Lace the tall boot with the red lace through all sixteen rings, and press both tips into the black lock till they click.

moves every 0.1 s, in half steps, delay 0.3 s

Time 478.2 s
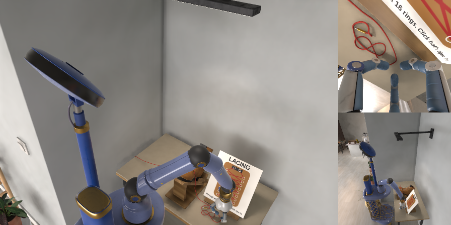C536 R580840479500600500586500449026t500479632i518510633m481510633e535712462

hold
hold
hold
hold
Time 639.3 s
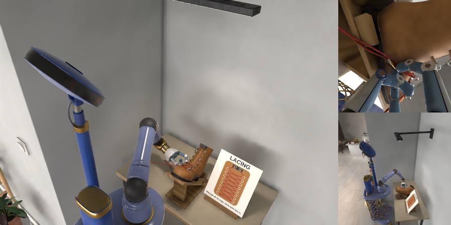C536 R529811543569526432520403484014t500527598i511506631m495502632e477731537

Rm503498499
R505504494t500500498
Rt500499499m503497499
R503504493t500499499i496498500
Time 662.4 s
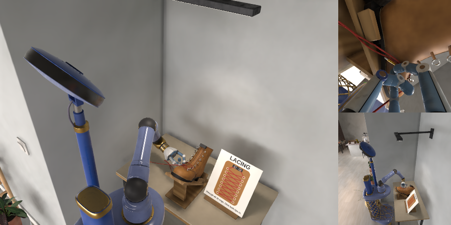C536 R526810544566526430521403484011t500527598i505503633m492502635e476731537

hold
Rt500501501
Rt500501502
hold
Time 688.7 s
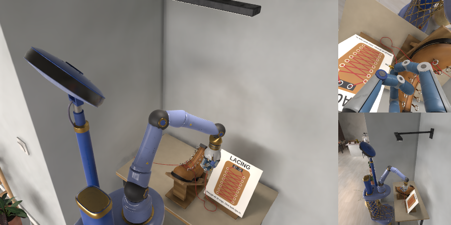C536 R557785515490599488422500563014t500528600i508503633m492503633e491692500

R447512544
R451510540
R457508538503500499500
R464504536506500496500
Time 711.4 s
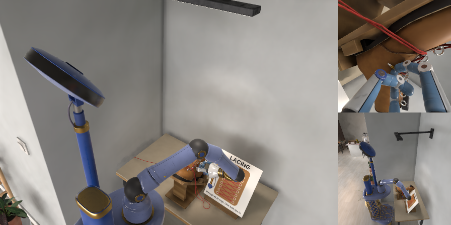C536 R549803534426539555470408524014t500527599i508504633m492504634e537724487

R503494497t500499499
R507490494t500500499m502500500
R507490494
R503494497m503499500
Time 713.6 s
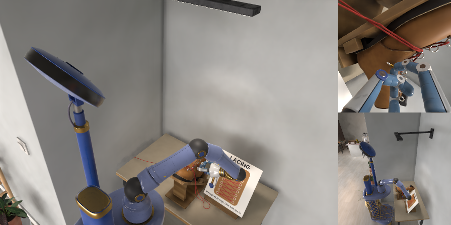C536 R551800532429546554464411528012t500527597i508502635m493502635e534719487

R514452473470506454500
R515442472469504453500
R514434469468502455500
R515432467467500457500
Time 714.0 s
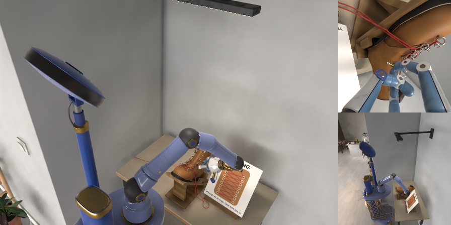C536 R553793528447570547445429544012t500527597i508502635m493502635e519701486

R515432467467500457500
R517422468473500464500
R517414466477500472500
R520406465484498482500
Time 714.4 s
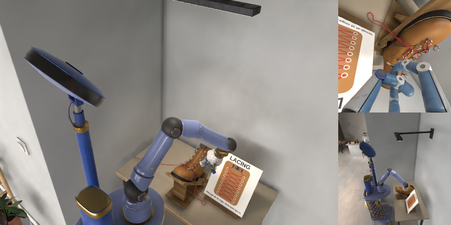C536 R557781521475592529428462558012t500527597i508502635m493502635e500687483

R519402467489498486500
R519398467490500489500
R521398468490500489500
R521396468490500489500
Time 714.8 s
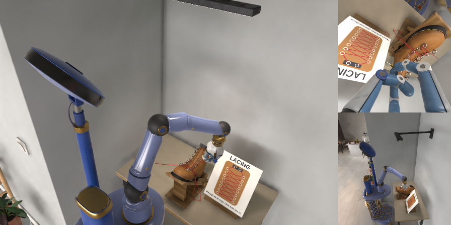C536 R562759512495599515422487562012t500527597i508502635m493502635e490682477

R521398468490500489500
R519398467490500489500
R518398471492500488500
R512398473497500481500
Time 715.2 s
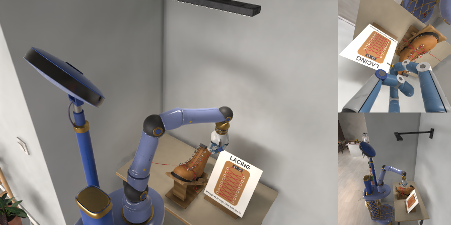C536 R566737504504600508422498562012t500527597i508502635m493502635e487681474

R508398473503500473500
R505394474508500468500
R504394476508500468500
R506396476508500467500
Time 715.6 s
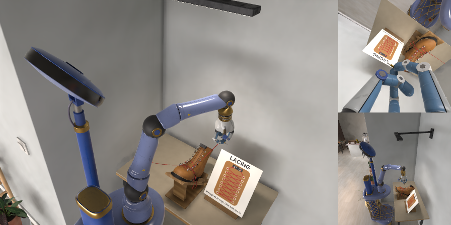C536 R570715498519598506423511563012t500527597i508502635m493502635e485680471

R504396476508500467500
R502394477508500467500
R504394477508500467500
R501394478508500462500
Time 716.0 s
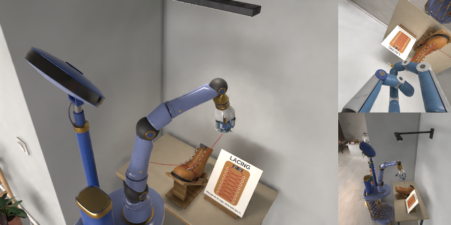C536 R571692493541590512427525564012t500527597i508502635m493502635e479678465

R498394479509502460500
R492394483511502457500
R493394486510500454500
R491396487509500451500
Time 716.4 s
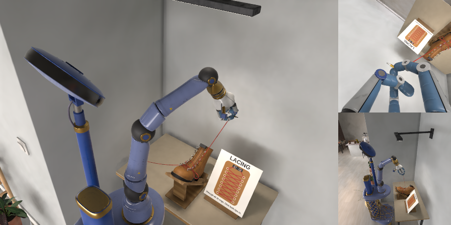C536 R572672489561577517435537566012t500527597i508502635m493502635e475677461

R491396487509502451500
R490396489511502452500e469502462
R491402491510500454500
R494424493507500464500
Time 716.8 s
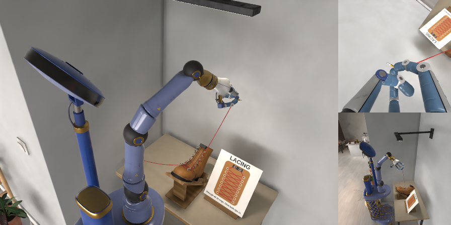C536 R570649485583552521450552569012t500527597i508502635m493502635e467677454

R496446494505500474500
R498474499504500486500
R501492498
hold
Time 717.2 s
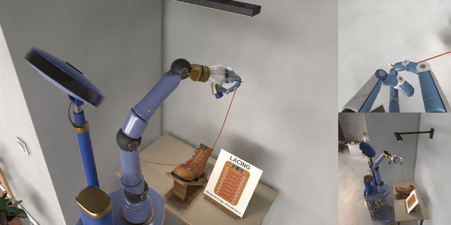C536 R568629483594525522467560573012t500527597i508502635m493502635e463677450

R502500501
R501500503499500497500
hold
R500500500500500500500
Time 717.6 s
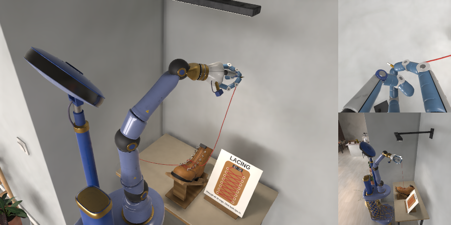C536 R568627483595521522469560574012t500527597i508502635m493502635e463678449

hold
R500500500
hold
hold
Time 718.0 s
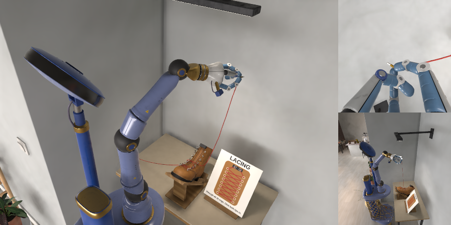C536 R569627483595521522470561574012t500527597i508502635m493502635e463678449

hold
hold
hold
hold
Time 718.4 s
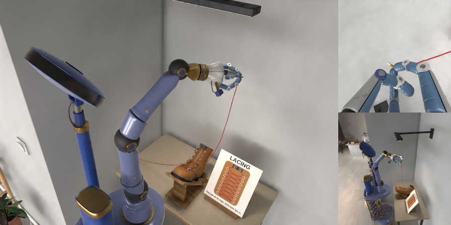C536 R569627483595521522470561574012t500527597i508502635m493502635e463678449

hold
hold
hold
hold
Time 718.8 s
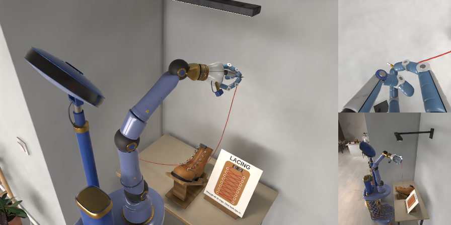C536 R569627483595521522470561574012t500527597i508502635m493502635e463678449

hold
hold
hold
hold
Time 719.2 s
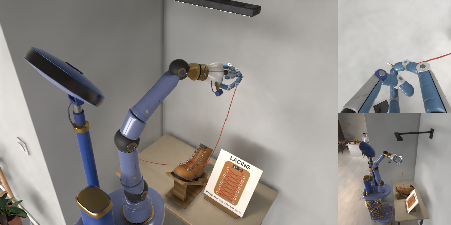C536 R569627483595521522469561574012t500527597i508502635m493502635e463678449

hold
hold
hold
hold
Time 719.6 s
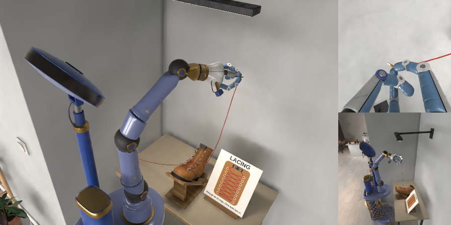C536 R569627483595521522470561574012t500527597i508502635m493502635e463678449

hold
R502484495500500496500
R504470491500502489500
R505464489499504487500
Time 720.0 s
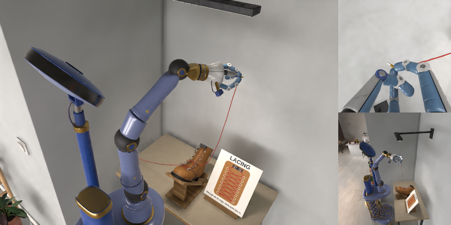C536 R569627483595521522469561574012t500527597i508502635m493502635e463678449

R501464492501502487500
R484474510510496498500
R461486533523490508500
R439494552534484517500
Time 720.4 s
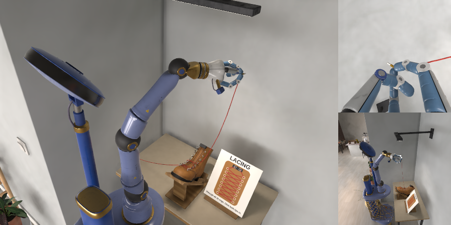C536 R569621481597514521475563574012t500527597i508502635m493502635e464677450

R426498563539480524500
R421502570542478528500
R422504572544476529500
R422502572544476529500
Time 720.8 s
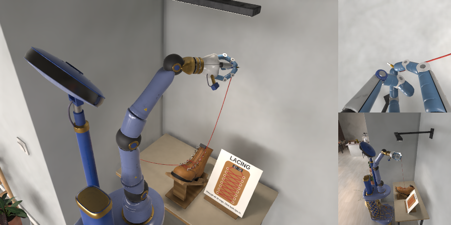C536 R560618489593516532464546581012t500527597i508502635m493502635e463677450

R420502571544476529500
R420504571544476529500
R420504571543476530500
R421508570540478533500
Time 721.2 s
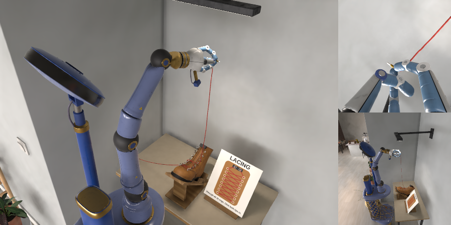C536 R541619507581520554444505582012t500527597i508502635m493502635e460678448

R423510569536478538500
R422512566528480545500
R423514564522482554500
R425518565518482557500
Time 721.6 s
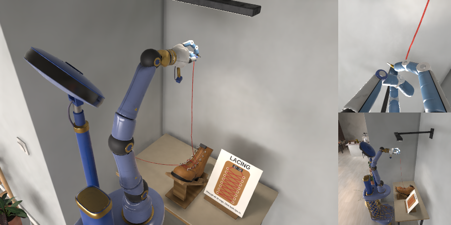C536 R525620520569519570436472571012t500527597i508502635m493502635e457679445

R423518564520482557500
R422518561520484557500
R425520560518484557500
R430524563518482557500
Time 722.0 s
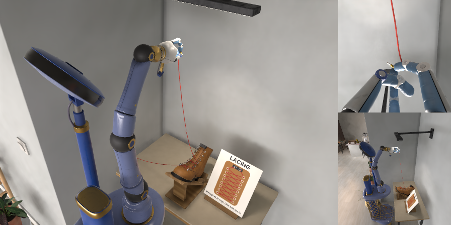C536 R508623534551529581445438556012t500527597i508502635m493502635e460678451

R437530562518484557500
R457548557507496553500
R477568556491508549500
R498586554481514546500
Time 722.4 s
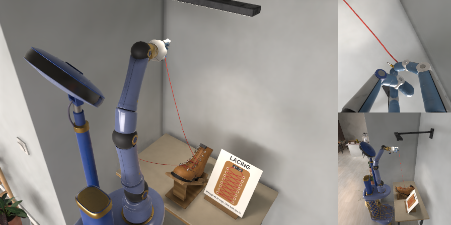C536 R492628547528533590471413540012t500527597i508502635m493502635e460677452

R512594547477518542500
R517594536474522539500
R514598528471526540500
R510602516469530539500
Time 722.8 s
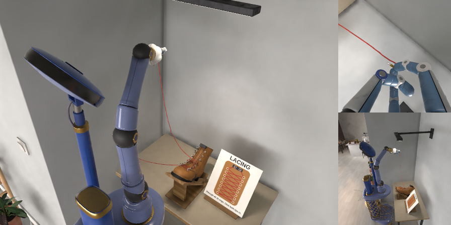C536 R489644559520547586505412547012t500527597i508502635m493502635e462677456

R506602505467534534500
R507602499466538533500
R507602499466538533500
R507602499466538533500
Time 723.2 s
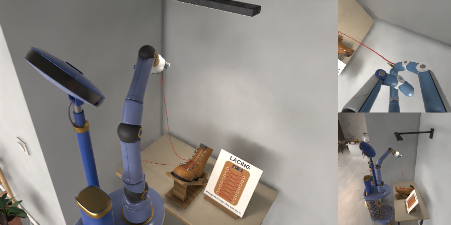C536 R491666563520569570540429559012t500527597i508502635m493502635e465677462

R508604497466538533500
R508606497465538535500
R508602497467538534500
R509600500475544526500
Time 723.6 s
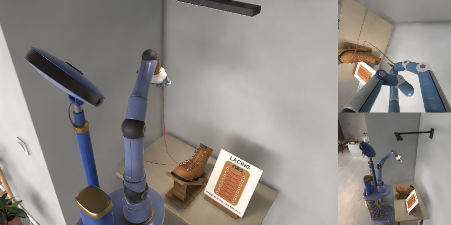C536 R493688563517588545570457557012t500527597i508502635m493502635e469678469

R511600500484552517500
R512600499486556511500
R512600499486558511500
R513600499489558510500
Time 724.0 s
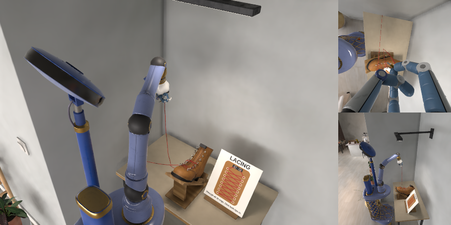C536 R495711562507597522592485537012t500527597i508502635m493502635e473679474

R515600500489558510500
R513596499489558510500
R512592499489554510500
R509574500490544507500
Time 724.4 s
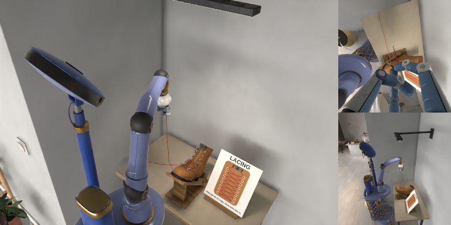C536 R497733562506599510600495496012t500527597i508502635m493502635e475680478

R507550499494530504500
R504526500497514503500
R503508499499504502500
hold
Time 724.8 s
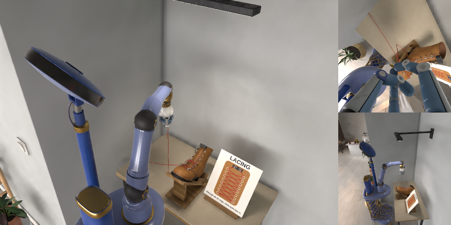C536 R500751562501600501592499461012t500527597i508502635m493502635e479681483

hold
hold
hold
hold
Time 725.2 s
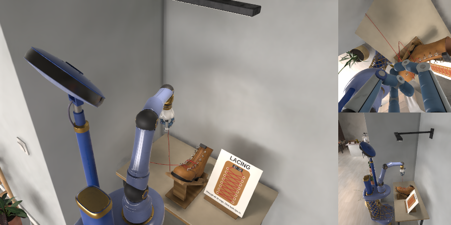C536 R500753561500600500590500457012t500527597i508502635m493502635e479682484

hold
hold
hold
hold
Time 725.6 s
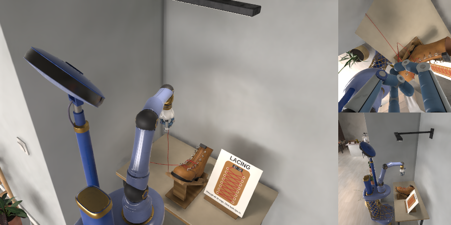C536 R500753561500600500590500457012t500527597i508502635m493502635e479682484

hold
hold
hold
hold
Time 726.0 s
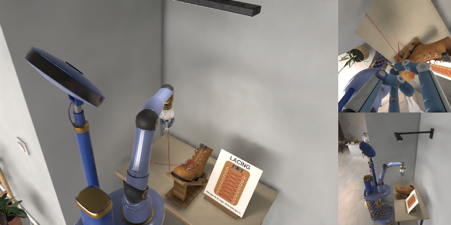C536 R500753561500600500590500457012t500527597i508502635m493502635e479682484

hold
hold
R500504500
R500512500e505514498
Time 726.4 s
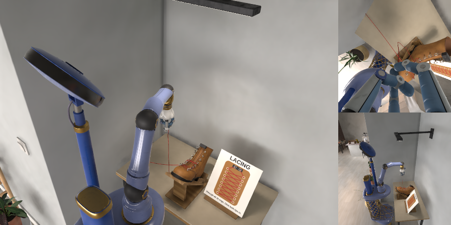C536 R500753561500600500590500457012t500527597i508502635m493502635e479682484

R500526500e505528498
R500538500e501538498
R500548500e500540500
R500548500e500542500
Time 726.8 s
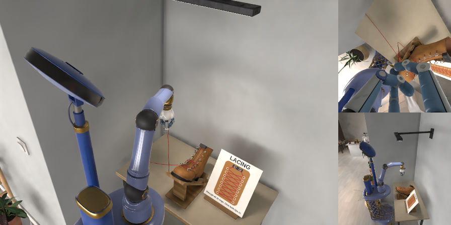C536 R500756561500600500590500457012t500527597i508502635m493502635e480684484

R500546500e501542498
R500542500e501542498
R500540500e498542499
R500540500e498542499
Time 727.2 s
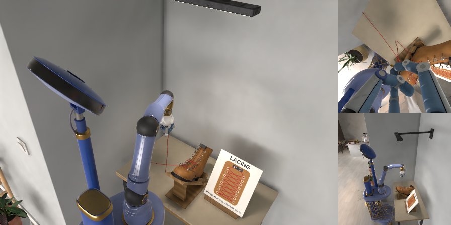C536 R500765561500600500590500457012t500527597i508502635m493502635e480693484

R500542500e501542498
R500542500e501542498
R500538500e498542499
R500540500e498542499
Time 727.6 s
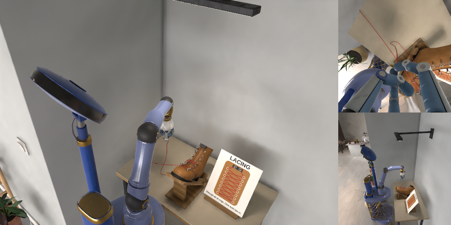C536 R500774561500600500591500457012t500527597i508502635m493502635e480702484

R500540500e501542498
R500542500e501542498
R500538500e498542499
R500530500e499542497
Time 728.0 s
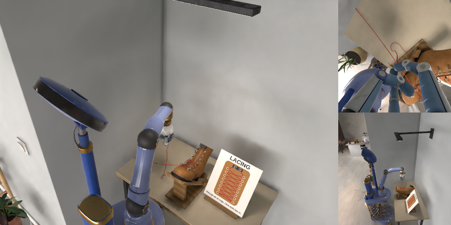C536 R500784561500600500590500457012t500527597i508502635m493502635e480711484

R500514500e499526497
hold
R500500500
hold
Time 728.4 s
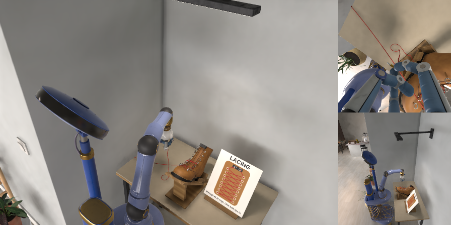C536 R500790561500600500590500457012t500527597i508502635m493502635e480720483

hold
hold
hold
R517498481500510500500
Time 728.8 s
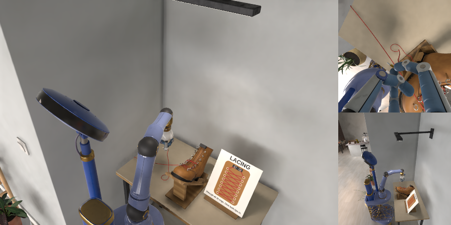C536 R500790561500600500590500457012t500527597i508502635m493502635e480719484

R537494462500520500500
R555492446500528500500
R564494441497530501500
R570498446484522510500
R573506454470512522500
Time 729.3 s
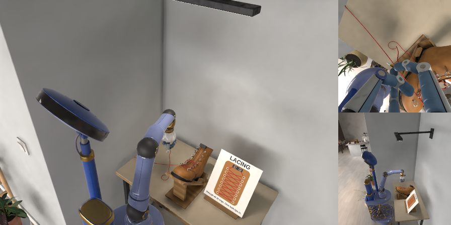C536 R507789555500600500584500446012t500527597i508502635m493502635e479718479

R572512462473504521500
R563512462481500513500
R556510459
R552510462497500501500
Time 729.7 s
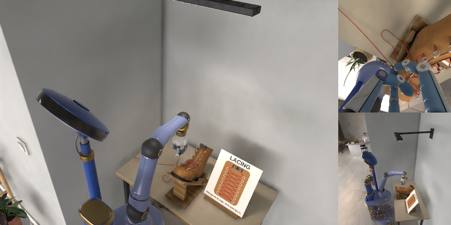C536 R522790544488598486578501437012t500527597i508502635m493502635e487721483

R549508469504500495500
R545506483511500490500
R540504503524500480500
R537504519535500472500
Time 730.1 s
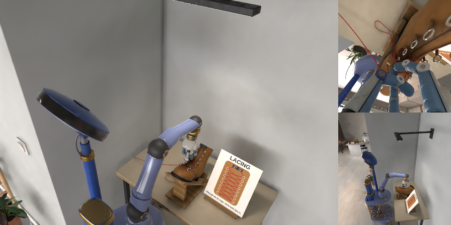C536 R534792536488598485578500437012t500527597i508502635m493502635e491722483

R527500523542500466500
R520496524544500465500
R515492520543500462500
R513494519538502464500
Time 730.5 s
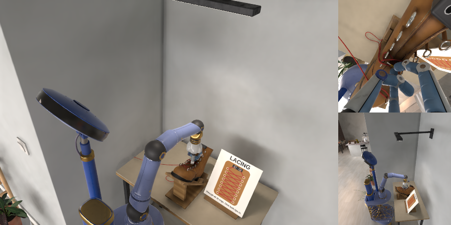C536 R542793540508599510578500438012t500527597i508502635m493502635e485718476

R507500519526502472500
R502506514512502483500
R500506509505502494500
hold
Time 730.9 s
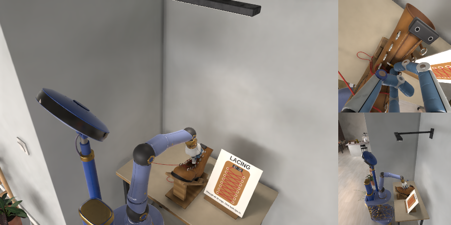C536 R545792545529591531577497437012t500527597i508502635m493502635e475715467

R500498500501500498500
hold
hold
R497498501
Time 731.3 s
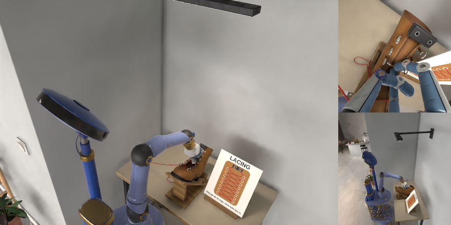C536 R545793545531590532577496436012t500527597i508502635m493502635e474715467

R495496502
R493498506
R495500506
R495502506
R493504506
